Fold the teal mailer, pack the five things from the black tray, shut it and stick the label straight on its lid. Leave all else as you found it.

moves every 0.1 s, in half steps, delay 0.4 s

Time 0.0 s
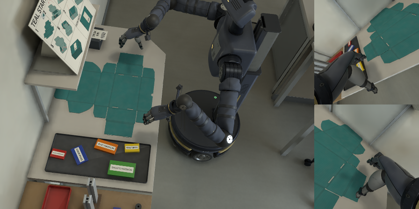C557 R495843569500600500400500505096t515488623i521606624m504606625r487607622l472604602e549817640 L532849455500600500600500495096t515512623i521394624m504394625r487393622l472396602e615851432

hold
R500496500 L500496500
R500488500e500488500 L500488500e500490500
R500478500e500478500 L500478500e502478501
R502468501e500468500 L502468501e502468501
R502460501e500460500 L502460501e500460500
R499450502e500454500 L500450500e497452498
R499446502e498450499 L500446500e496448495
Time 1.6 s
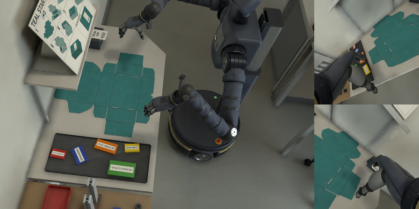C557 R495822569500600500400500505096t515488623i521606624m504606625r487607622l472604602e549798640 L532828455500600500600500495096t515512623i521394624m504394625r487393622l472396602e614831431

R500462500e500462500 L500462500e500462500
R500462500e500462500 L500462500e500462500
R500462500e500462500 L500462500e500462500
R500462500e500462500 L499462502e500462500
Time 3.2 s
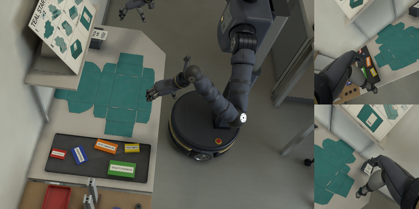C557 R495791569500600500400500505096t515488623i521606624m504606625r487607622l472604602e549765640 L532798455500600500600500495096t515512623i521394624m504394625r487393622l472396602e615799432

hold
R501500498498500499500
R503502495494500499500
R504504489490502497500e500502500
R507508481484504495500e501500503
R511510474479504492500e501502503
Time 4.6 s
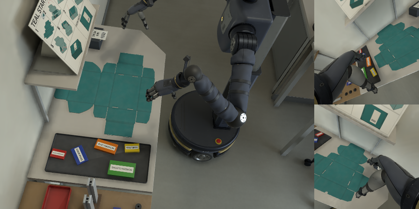C557 R500795557510595470401514509096t515488623i521606624m504606625r487607622l472604602e549767642 L532798455500600500600500495096t515512623i521394624m504394625r487393622l472396602e615799432

R533480448442526452500e506516510
R531472451439530445500e508520514
R527464455437532437500e508518514
R518456462437534430500e510520515
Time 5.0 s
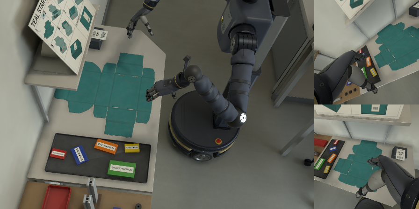C557 R507795543523573436409539511096t515488623i521606624m504606625r487607622l472604602e550770644 L532798455500600500600500495096t515512623i521394624m504394625r487393622l472396602e615799432

R510452471437534423500e510520515
R501450482436536416500e511522516
R490452494439536408500e511520516
R480454502437534402500e511520513
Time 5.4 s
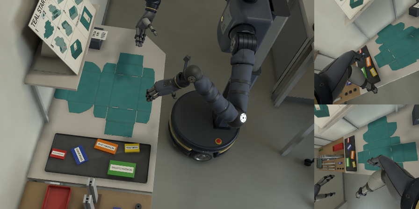C557 R514787531526525407435576502096t515488623i521606624m504606625r487607622l472604602e552774646 L532798455500600500600500495096t515512623i521394624m504394625r487393622l472396602e615799432

R475460511437532398500e512524514
R472466520438530393500e512522514
R471472525437526391500e512520514
R472484528436522388500
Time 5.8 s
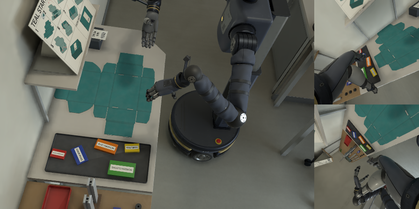C557 R513774526496470405489595471096t515488623i521606624m504606625r487607622l472604602e554778649 L532798455500600500600500495096t515512623i521394624m504394625r487393622l472396602e615799432

R472496532436518388500
R472508535435516387500
R474520536436516385500e513520513
R478534538435518387500e512514514
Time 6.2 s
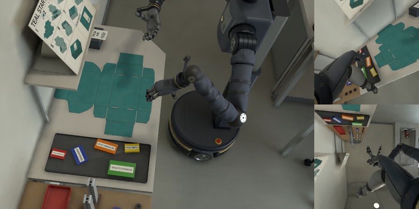C557 R505766531442455432543555428096t515488623i521606624m504606625r487607622l472604602e556782652 L532798455500600500600500495096t515512623i521394624m504394625r487393622l472396602e615799432

R482546538434520389500e513518513
R487556537434522389500e514520511
R494562538434524391500e514516511
R501570538436528397500e514516511
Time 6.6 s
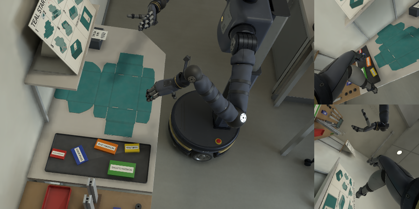C557 R497769539410496456544471415096t515488623i521606624m504606625r487607622l472604602e559786655 L532798455500600500600500495096t515512623i521394624m504394625r487393622l472396602e615799432

R509574536438532400500e513514510
R519578535442536403500e513512510
R525580536447538406500e513512510
R532582536451542410500e513512510
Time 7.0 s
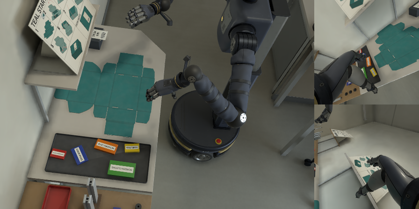C557 R495783548424549458480420443096t515488623i521606624m504606625r487607622l472604602e562790658 L532798455500600500600500495096t515512623i521394624m504394625r487393622l472396602e615799432

R540578535457546416500e511510509
R549576536465548421500e511508509
R553574536472548425500e511508509
R557568536476548430500e511508509
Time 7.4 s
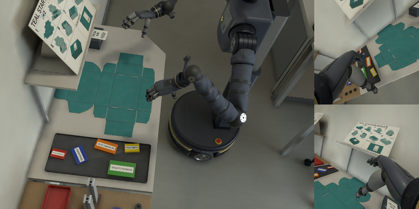C557 R500801555458572445417445491096t515488623i521606624m504606625r487607622l472604602e565793660 L532798455500600500600500495096t515512623i521394624m504394625r487393622l472396602e615799432

R561562538482548436500e511508509
R564556538489548440500e508506507
R565550539495546446500e507506504
R565544536499542451500e509506505
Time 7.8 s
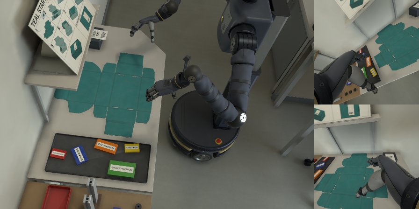C557 R511818563481573434406505533096t515488623i521606624m504606625r487607622l472604602e568796662 L532798455500600500600500495096t515512623i521394624m504394625r487393622l472396602e615799432

R563536535502540457500e507504504
R560530536505536461500e507504504
R555526533507532465500e506504506
R550520530508528470500e505504503
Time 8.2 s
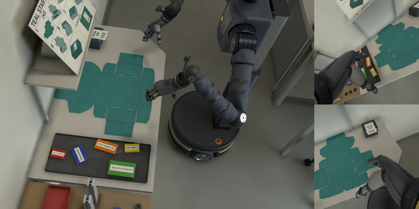C557 R525831571490572432436548560096t515488623i521606624m504606625r487607622l472604602e571798664 L532798455500600500600500495096t515512623i521394624m504394625r487393622l472396602e615799432

R546514528510524476500e505504503
R540510526510520480500e504504500
R533508522508518482500e503502502
R526506518508514486500
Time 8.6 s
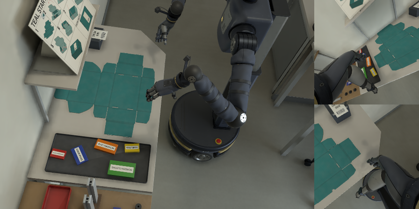C557 R539839579493577436472560575096t515488623i521606624m504606625r487607622l472604602e573799665 L532798455500600500600500495096t515512623i521394624m504394625r487393622l472396602e615799432

R522504513506510490500
R515502509504506493500
R509502505503504495500
hold
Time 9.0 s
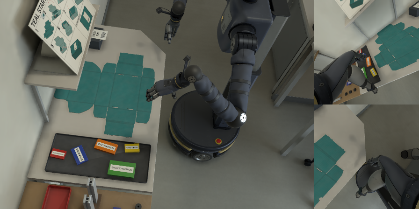C557 R549842585496582442496558582096t515488623i521606624m504606625r487607622l472604602e574800666 L532798455500600500600500495096t515512623i521394624m504394625r487393622l472396602e615799432

R500500500
hold
hold
B500500502
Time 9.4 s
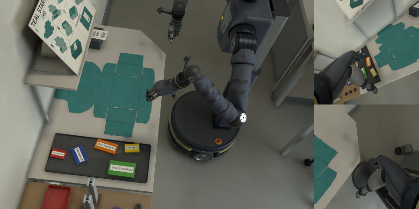C557 R552842588498584446504554584096t515488623i521606624m504606625r487607622l472604602e575800666 L532798455500600500600500495096t515512623i521394624m504394625r487393622l472396602e615799432

B500500508
B500500518
B500500528
L502500497 B500500537
B500500546
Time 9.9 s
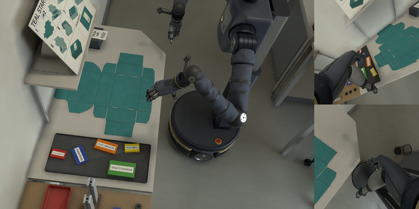C557 R552842587498584446504554584096t515488623i521606624m504606625r487607622l472604602e575800666 L533798455500600500600500496096t515512623i521394624m504394625r487393622l472396602e615799432

R501500498 B500500554
L503500499 B500500561
B500500566
B500500571
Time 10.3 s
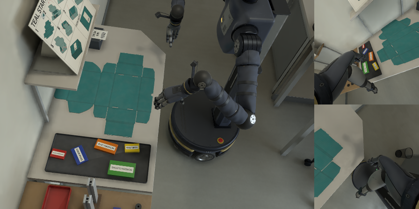C557 R550842579503584446496554584096t515488623i521606624m504606625r487607622l472604602e567800661 L543798445500600500600500505096t515512623i521394624m504394625r487393622l472396602e625799430

B500500575
B500500579
B500500580
B500500580
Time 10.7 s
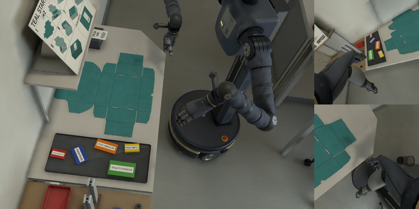C557 R548842561513584447480554582096t515488623i521606624m504606625r487607622l472604602e550800645 L567798428500600500597500524096t515512623i521394624m504394625r487393622l472396602e649799429

R500500500 B500500578
B500500576
B500500573
R500498500 B500500568
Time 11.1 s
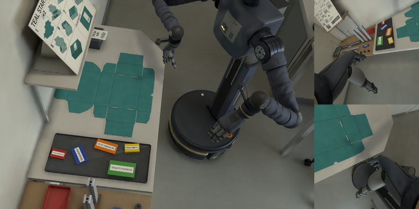C557 R551842538526584452461554574096t515488623i521606624m504606625r487607622l472604602e532800620 L601798413500600500589500546096t515512623i521394624m504394625r487393622l472396602e680799435

B500500562
B500500555
R499500502 B500500548
B500500539
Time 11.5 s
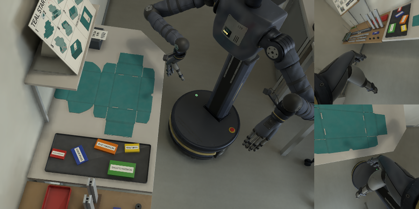C557 R558842517536584459445554564096t515488623i521606624m504606625r487607622l472604602e521801593 L636798408500600500576500565096t515512623i521394624m504394625r487393622l472396602e708799447

B500500530
L497500501 B500500521
R499500502 B500500511
R498500503 L496498500 B503500503
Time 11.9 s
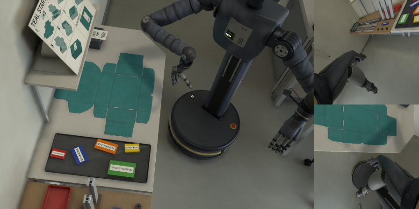C557 R567842504542584466436554554096t515488623i521606624m504606625r487607622l472604602e517800571 L661798409500600500564500577096t515512623i521394624m504394625r487393622l472396602e727799460

B512500500
B525500499
B538500499
B549500500
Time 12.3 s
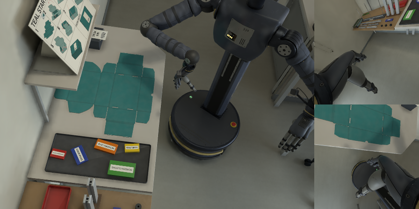C557 R570842500544584468433554550096t515488623i521606624m504606625r487607622l472604602e517800563 L669798410500600500560500580096t515512623i521394624m504394625r487393622l472396602e733799465

R495504492 B556500500
B560500500
B562500500
B560500500
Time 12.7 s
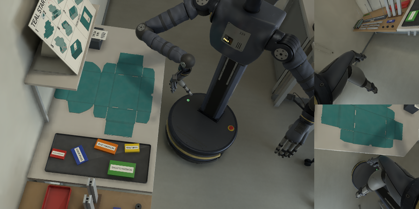C557 R562842491543584467433554550096t515488623i521606624m504606625r487607622l472604602e511800555 L661797400500600500560500580096t515512623i521394624m504394625r487393622l472396602e727799457

B555500500
B547500500
B537500500
B525500500
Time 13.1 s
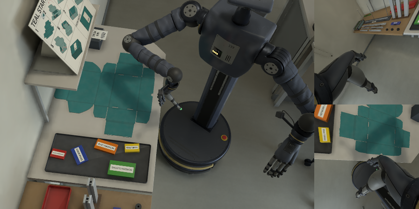C557 R546842469544584468433554550096t515488623i521606624m504606625r487607622l472604602e495800534 L645798378500600500560500580096t515512623i521394624m504394625r487393622l472396602e712799436

B511500500
B502500497
B499500489
B500500479
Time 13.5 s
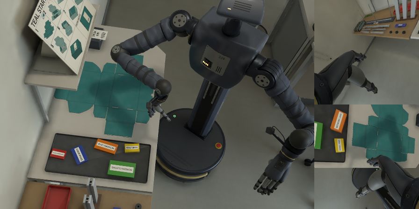C557 R534843453544584468433554550096t515488623i521606624m504606625r487607622l472604602e483800517 L633798362500600500560500580096t515512623i521394624m504394625r487393622l472396602e699799419

B500500469
L493502496 B500500460
R497500501 L496500500 B500500453
R500498504 B500500446
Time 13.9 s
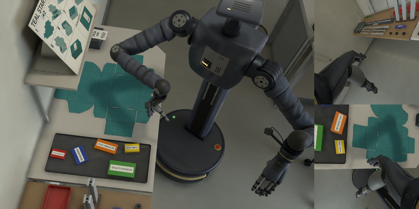C557 R533842454543584467434554552096t515488623i521606624m504606625r487607622l472604602e481800517 L630797362500600500562500579096t515512623i521394624m504394625r487393622l472396602e696799416

B500500439
L499500502 B500500433
B500500428
L497500501 B500500425
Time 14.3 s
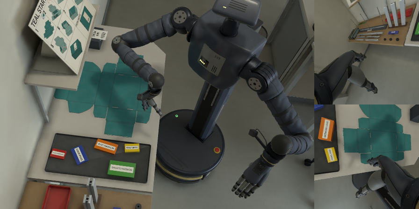C557 R525842464538584462441554560096t515488623i521606624m504606625r487607622l472604602e483800531 L609798359500600500571500570096t515512623i521394624m504394625r487393622l472396602e685799406

R501500503 B500500422
B500500420
B500500420
B500500421
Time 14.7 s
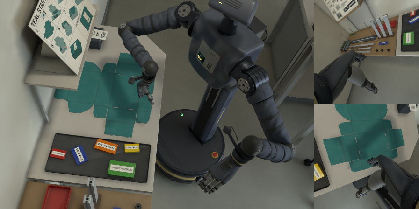C557 R517842482530584454455554571096t515488623i521606624m504606625r487607622l472604602e489800556 L577798362500600500584500554096t515512623i521394624m504394625r487393622l472396602e662799393

B500500422
B500500424
B500500429
B500500434
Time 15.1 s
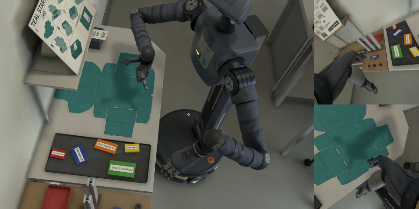C557 R513842505518584449473554580096t515488623i521606624m504606625r487607622l472604602e503800583 L542798374500600500595500532096t515512623i521394624m504394625r487393622l472396602e632799383

B500500440
B500500447
L501500498 B500500454
B500500462
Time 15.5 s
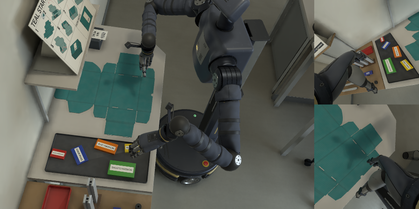C557 R514842527506584446492554583096t515488623i521606624m504606625r487607622l472604602e522800605 L513798392500600500600500510096t515512623i521394624m504394625r487393622l472396602e601799381

R499500497 B500500471
L501500498 B500500481
L502500497 B500500490
hold
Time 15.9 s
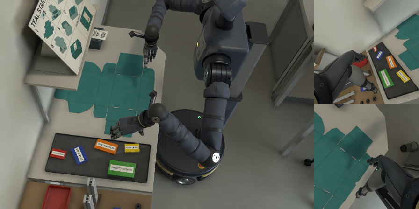C557 R517842541497584446505554584096t515488623i521606624m504606625r487607622l472604602e539800618 L495798409500600500600500494096t515512623i521394624m504394625r487393622l472396602e579799384

hold
hold
hold
hold
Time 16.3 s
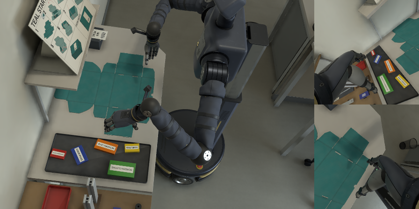C557 R518842545494584446509554583096t515488623i521606624m504606625r487607622l472604602e546800622 L490798414500600500599500489096t515512623i521394624m504394625r487393622l472396602e571799386

Li499500500m500507500r500502500
Li497500500m500533494r500520501l501508504
Li495500500m501555473r501552487l503537506
Li495500500m502551457r502562458l507561486
Lm502528460r502542447l506554460
Lr502515460l505527455
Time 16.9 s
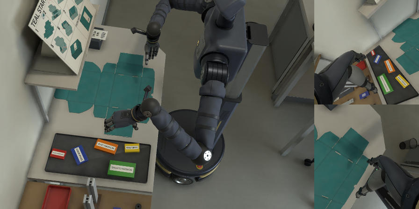C557 R518842545494584446509554583096t515488623i521606624m504606625r487607622l472604602e546800622 L490798414500600500599500489096t515512623i521394624m504395625r487394622l472396602e571799386

Lm500502492r501502486l501504473
Lm500501495r500500498l500500491
L499500502r500500498
Lr500499497l500500498
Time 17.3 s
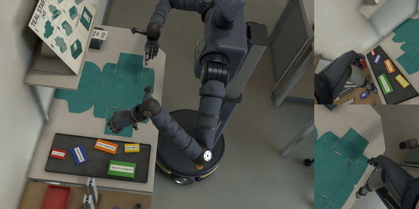C557 R518842545495584446509554583096t515488623i521606624m504606625r487607622l472604602e546800622 L490798414500600500599500489072t515512623i515395624m506455585r489459584l478457590e571799386

Lr500500498
Rm500499500 Lr500500499l500500498
Ri498500500m500488501r500494501l500499501 Lr500500499l500500498
Ri496500500m500457488r500467498l502482507
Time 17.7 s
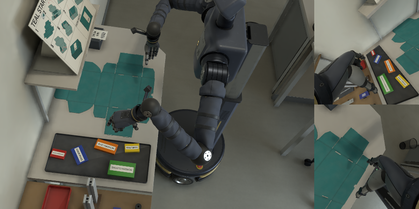C557 R518842545495584446509554583096t515488623i521606624m504606625r487607622l472604602e546800622 L490798414500600500599500489072t515512623i515395624m506457575r490460569l479462563e571799386

Ri495500500m501442464r502438474l505451500
Rm502456455r502444453l507437474
Ri498500500m502480465r503469452l505456454
Rm501495485r502493472l503484459
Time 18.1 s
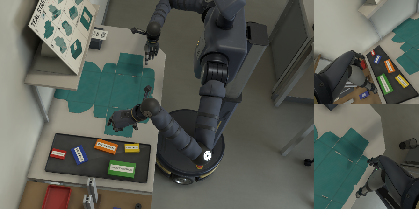C557 R518842545495584446509554583096t515488623i520606624m504599626r488603622l472603603e546800622 L490798414500600500599500489072t515512623i515395624m506457575r490460566l478461560e571799386

Rm500498493r500499491
Rm500499495r500500498l501500496
Rr500501496l500500497
Rr500500498l500500498
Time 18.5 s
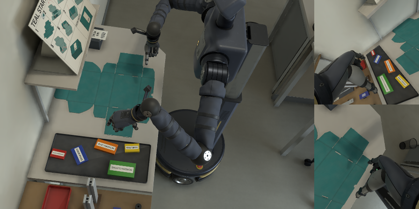C557 R518842545495584446509554583072t515488623i516605624m506545580r490540575l478538572e546800622 L490798414500600500599500489072t515512623i515395624m506457575r490460566l478461560e571799386

Rr500500498
Rr500500498
hold
Rt500503501i500497501 L501502503501498498500t500497501i500508502
